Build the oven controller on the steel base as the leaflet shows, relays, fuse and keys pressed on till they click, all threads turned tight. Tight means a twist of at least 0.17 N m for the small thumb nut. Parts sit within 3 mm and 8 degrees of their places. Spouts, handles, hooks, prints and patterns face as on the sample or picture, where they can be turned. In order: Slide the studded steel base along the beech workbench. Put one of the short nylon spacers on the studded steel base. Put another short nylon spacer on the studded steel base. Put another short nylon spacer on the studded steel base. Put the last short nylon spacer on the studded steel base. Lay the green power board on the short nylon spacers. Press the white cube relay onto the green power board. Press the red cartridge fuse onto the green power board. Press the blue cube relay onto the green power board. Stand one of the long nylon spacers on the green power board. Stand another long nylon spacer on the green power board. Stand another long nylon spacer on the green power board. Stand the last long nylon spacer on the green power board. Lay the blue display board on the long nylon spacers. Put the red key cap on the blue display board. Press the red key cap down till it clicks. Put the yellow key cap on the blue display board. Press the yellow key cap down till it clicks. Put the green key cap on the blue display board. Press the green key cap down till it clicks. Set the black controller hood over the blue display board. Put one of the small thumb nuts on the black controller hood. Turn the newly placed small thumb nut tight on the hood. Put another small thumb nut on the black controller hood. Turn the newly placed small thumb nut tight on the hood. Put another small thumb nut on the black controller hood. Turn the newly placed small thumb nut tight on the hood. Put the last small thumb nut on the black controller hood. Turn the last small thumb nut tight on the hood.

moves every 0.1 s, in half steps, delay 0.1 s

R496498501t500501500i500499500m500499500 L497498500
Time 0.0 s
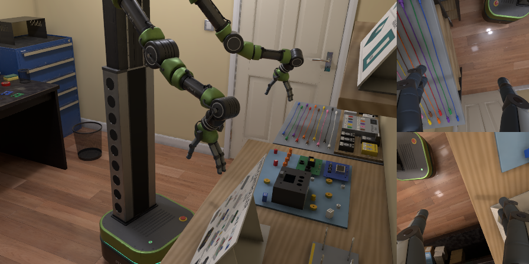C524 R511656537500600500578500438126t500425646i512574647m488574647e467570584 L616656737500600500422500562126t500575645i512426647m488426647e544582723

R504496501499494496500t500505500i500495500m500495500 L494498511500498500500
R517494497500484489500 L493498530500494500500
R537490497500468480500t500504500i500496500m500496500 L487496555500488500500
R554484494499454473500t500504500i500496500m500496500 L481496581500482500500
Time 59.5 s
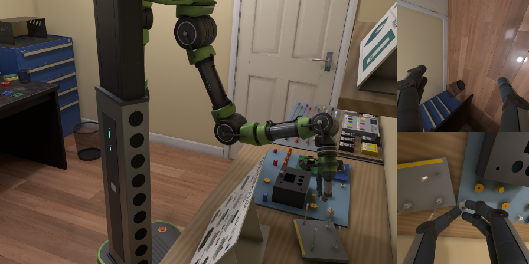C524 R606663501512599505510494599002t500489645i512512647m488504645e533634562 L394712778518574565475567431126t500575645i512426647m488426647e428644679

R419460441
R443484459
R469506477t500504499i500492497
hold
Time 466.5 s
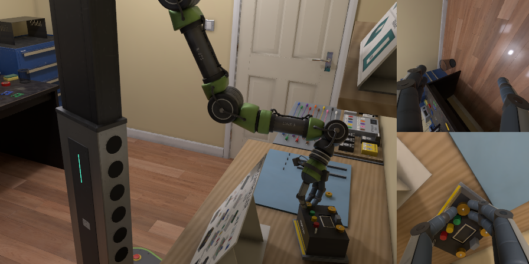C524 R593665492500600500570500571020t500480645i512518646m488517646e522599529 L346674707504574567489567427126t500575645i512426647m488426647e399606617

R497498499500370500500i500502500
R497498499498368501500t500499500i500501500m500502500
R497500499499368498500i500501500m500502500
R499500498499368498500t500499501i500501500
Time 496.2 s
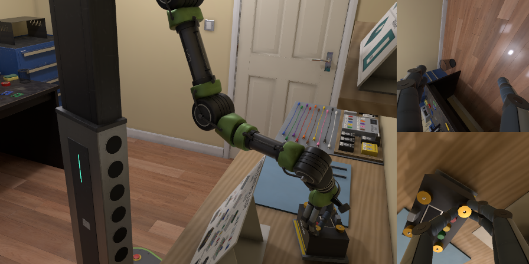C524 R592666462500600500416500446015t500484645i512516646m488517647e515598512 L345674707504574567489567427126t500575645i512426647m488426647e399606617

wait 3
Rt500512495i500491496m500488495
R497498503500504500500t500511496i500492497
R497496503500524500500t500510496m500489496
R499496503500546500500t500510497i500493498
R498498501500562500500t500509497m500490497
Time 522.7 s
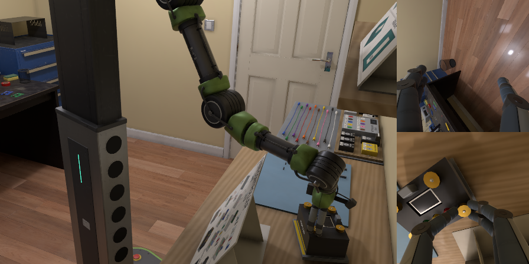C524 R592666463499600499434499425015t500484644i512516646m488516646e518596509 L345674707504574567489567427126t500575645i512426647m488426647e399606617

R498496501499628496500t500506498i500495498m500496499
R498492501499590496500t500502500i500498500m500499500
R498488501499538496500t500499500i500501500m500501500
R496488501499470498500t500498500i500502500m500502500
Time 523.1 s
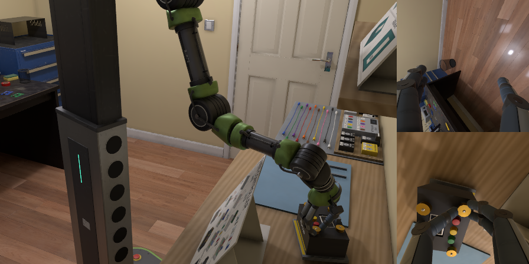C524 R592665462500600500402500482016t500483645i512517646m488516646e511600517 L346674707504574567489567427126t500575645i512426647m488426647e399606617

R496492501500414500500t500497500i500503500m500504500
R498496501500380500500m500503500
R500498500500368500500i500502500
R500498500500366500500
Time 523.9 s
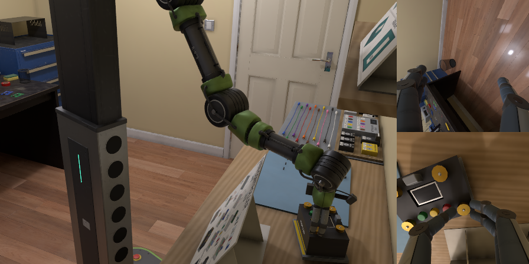C524 R591665462500600499490499401024t500480645i512521647m488520646e529587501 L345674707504574567489567427126t500575645i512426647m488426647e399606617

R497506503t500504500i500495500m500496500
R499506503500488500500i500499500m500499500
R498504501500506500500t500504498i500497499m500497499
R498502501500546500500t500507497i500494498m500495498
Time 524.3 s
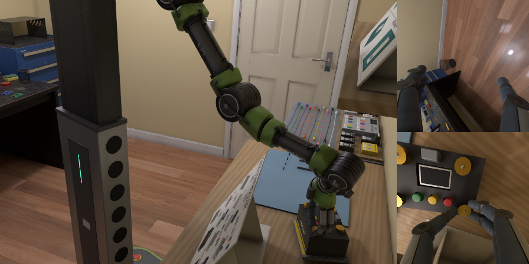C524 R591665463500600500519500402017t500483645i512518647m488518647e532585500 L346674707504574567489567427126t500575645i512426647m488426647e399606617

R500502500500590500500m500494498
R500500500499622498500i500494498m500494498
R500500500499632498500t500507497i500494498m500494498
R500500500499636498500t500508498i500493498m500493498
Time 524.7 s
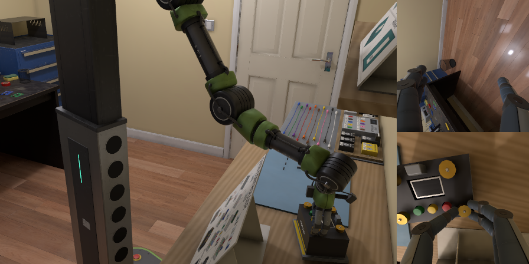C524 R591666463499600499469499405015t500485644i512517646m488516646e523592505 L345674707504574567489567427126t500575645i512426647m488426647e399606617

R500500500499636498500t500509497
R499498498499638498500
R499498498499630498500
R498498501501592496500
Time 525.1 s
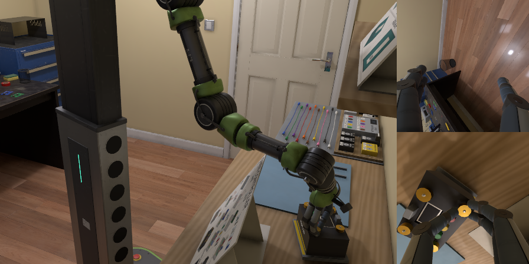C524 R592666462499600500410499456014t500484645i512516646m488516646e513599514 L345674707504574567489567427126t500575645i512426647m488426647e399606617

R498498501499548496500
hold
hold
Rt500507498i500494498m500495499
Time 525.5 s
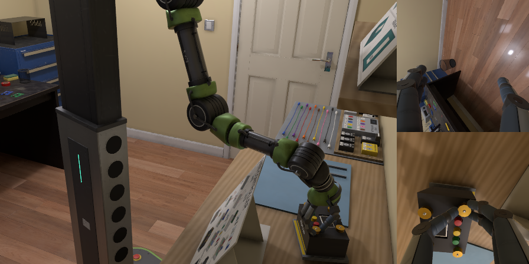C524 R592666462500600500401500485014t500484645i512516646m488516646e511601517 L345674707504574567489567427126t500575645i512426647m488426647e399606617

Rt500504499i500496499m500497499
R498494501t500501500i500499500m500499500
R496490501500490500500t500499500i500501500m500501500
R496490501500454500500t500498500i500502500m500502500
R496492501501412502500t500497500i500503500m500503500
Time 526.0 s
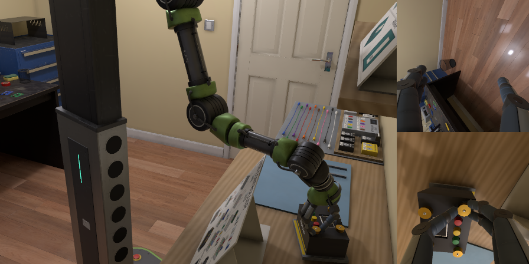C524 R592665462500600499402500482018t500482645i512518647m488517646e511600517 L345674707504574567489567427126t500575645i512426647m488426647e399606617

R498494501500380500500i500503500m500504500
R500496500502368499500t500498499
R500498500502366499500
R500498500503366501500t500498500
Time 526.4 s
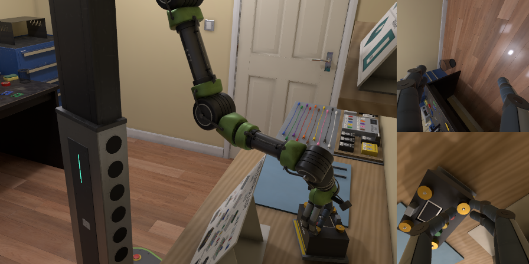C524 R591664463500600499435499424024t500480645i512521647m488520646e520594507 L345674707504574567489567427126t500575645i512426647m488426647e399606617

R499498503503366501500i500501500m500501500
R499498503503372501500t500502501i500495500m500496500
R497502503503410501500t500503501
R497508503t500503501i500494500m500495500
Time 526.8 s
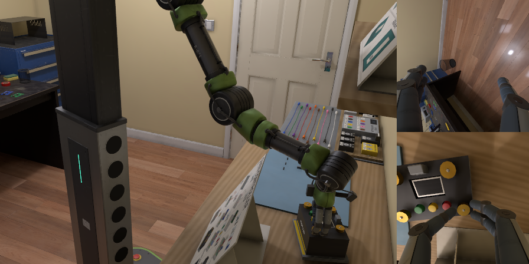C524 R591665463500600500508500400022t500480645i512519647m488519646e531586500 L345674707504574567489567427126t500575645i512426647m488426647e399606617

Rt500501500i500499500m500499500
R499504503500506500500t500503498i500497498m500498499
R498500501499546498500t500507497i500494498m500495498
R500500500499590498500t500510496i500492497m500492497
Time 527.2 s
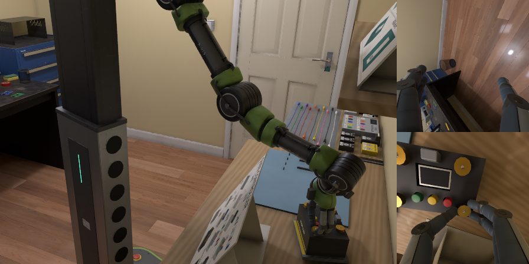C524 R591666463500600500517500401017t500483645i512516646m488517646e531585500 L345674707504574567489567427126t500575645i512426647m488426647e399606617

R500500500500622500500t500508497
R500498500500632500500t500508497
R500498500499634498500i500493498
R500500500499636498500
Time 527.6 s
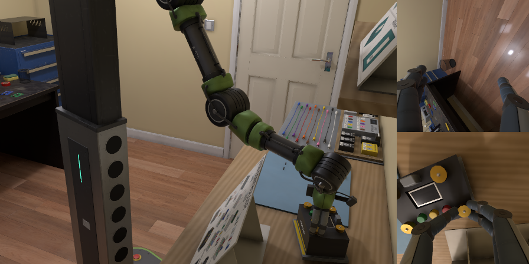C524 R592666463499600500451499413014t500484644i512515646m488516646e521594507 L345674707504574567489567427126t500575645i512426647m488426647e399606617

R498498501499636498500
R498498501499628498500t500506498i500495498m500495499
R498492501499590498500t500502499i500498499m500498499
R498488501499538498500t500499500i500501500m500501500
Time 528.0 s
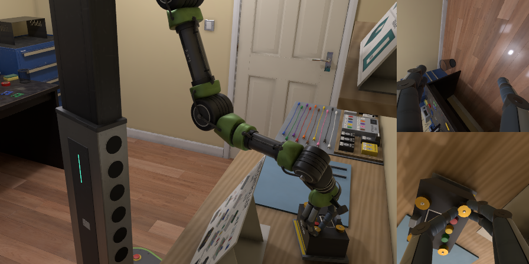C524 R592666462499600500404499473015t500484644i512515646m488516646e512600516 L345674707504574567489567427126t500575645i512426647m488426647e399606617

R497488503499468498500t500498500i500502500m500502500
R496492501498414501500t500497500i500503500m500504500
R498496501498380501500m500503500
R500498500500368500500
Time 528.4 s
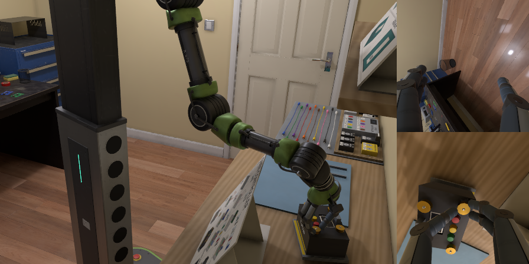C524 R591664463499600499411499455021t500481644i512519646m488519646e515598512 L345674707504574567489567427126t500575645i512426647m488426647e399606617

R500498500502364499500i500502500
R498498501502364499500t500498500i500502500m500501500
R498498501503366501500
R497498503503374501500t500502501i500496500m500497501
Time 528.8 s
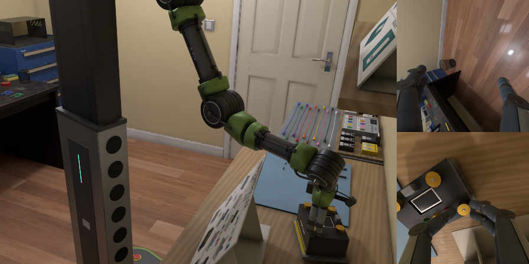C524 R591665462500600499471499404023t500480644i512521646m488520646e526590503 L345674706504574567489567427126t500575645i512426647m488426647e399606617

R497502503503412501500
R497508503i500495500m500496500
Rt500499500i500499500m500499500
R498502501500506500500t500502499i500498499m500498499
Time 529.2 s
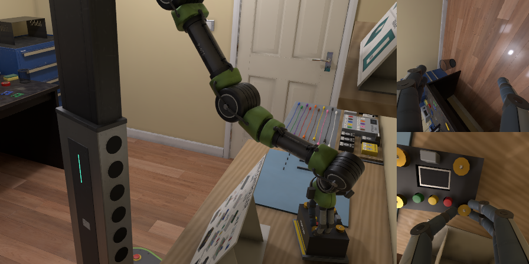C524 R591666463500600500519500402019t500482645i512517647m488518647e532585499 L346674707504574567489567427126t500575645i512426647m488426647e399606617

R499500503500546500500t500506498i500495498m500495498
R500500500500588500500t500510496i500493497m500493497
R500500500500620500500t500508497m500493498
R500498500499632498500i500493498m500492498
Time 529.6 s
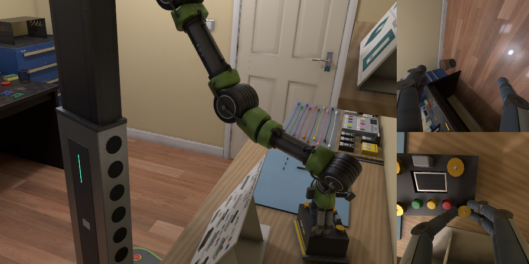C524 R591666463499600500488500401015t500484644i512516646m488516646e526589502 L346673707504574567489567427126t500575645i512426647m488426647e399606617

R500498500499636498500t500507498
R500500500499636498500m500493498
R500498500499636498500
R500498500499628498500t500506498i500495498m500495498
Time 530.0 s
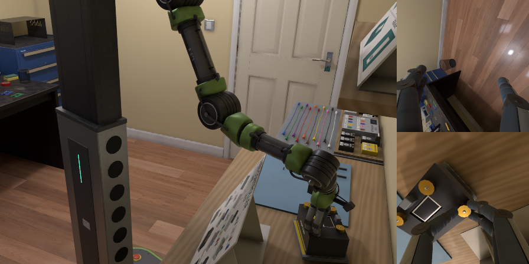C524 R592666462499600500421499439015t500484644i512516646m488516646e515598512 L345674707504574567489567427126t500575645i512426647m488426647e399606617

R498492501499590498500t500502499i500498499m500498499
R498488501499538498500t500499500i500501500m500501500
R497488503497468499500t500498500i500502500m500502500
R496492501498414501500t500497500i500503500m500504500
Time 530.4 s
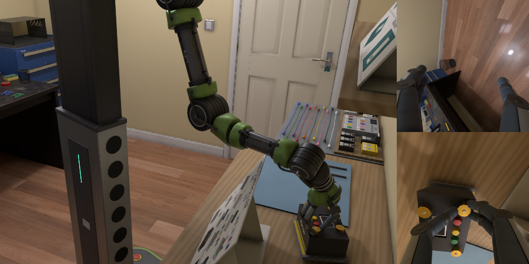C524 R592665462500600501402500482017t500482644i512517646m488517646e511600516 L345674707504574567489567427126t500575645i512426647m488426647e399606617

R498496501498380501500
R500498500500368500500
R500498500502366499500i500501500m500502500
R498498501502366499500t500498500i500502500
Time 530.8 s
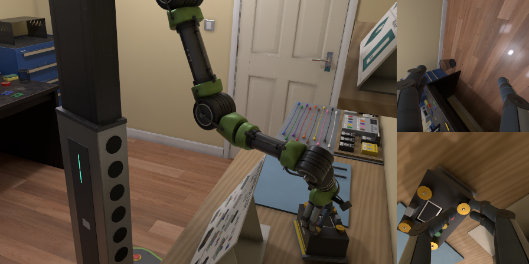C524 R591665463500600499435499424023t500480644i512520646m488520646e520594507 L345674707504574567489567427126t500575645i512426647m488426647e399606617

R496498501503366501500t500498501
R497498503503372501500t500501501i500497500m500497500
R497502503503410501500t500502501m500496500
R499508503t500503501
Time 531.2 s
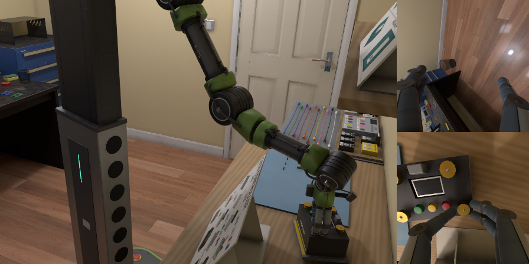C524 R591665463500600499508499400022t500480645i512520646m488520646e531586500 L345674707504574567489567427126t500575645i512426647m488426647e399606617

Rt500504500i500496500m500496500
R498502501500506500500t500501500i500499500m500499500
R498500501500546500500t500503498i500497499m500498499
R500500500500590500500t500507497i500495498m500495498
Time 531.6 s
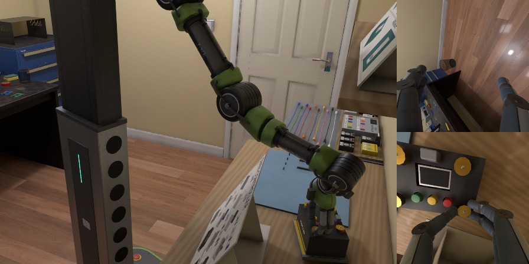C524 R591666463500600500517500401018t500483645i512517646m488517646e531585500 L345674707504574567489567427126t500575645i512426647m488426647e399606617

R500500500500622500500t500505498i500496499
R501498502499632498500t500505498i500496499
R502498499499636498500t500506498i500495498m500495498
R502500499499636498500i500494498
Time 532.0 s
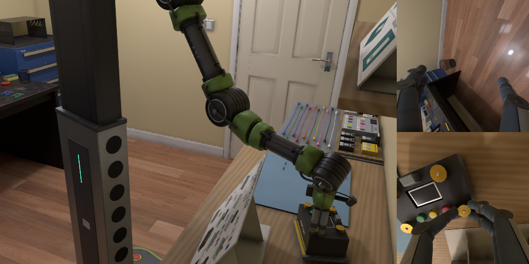C524 R592666463499600500451499413015t500484644i512517646m488516646e521594507 L345674707504574567489567427126t500575645i512426647m488426647e399606617

R500498500499636498500
R500498500499628498500
R500498500499592498500
hold
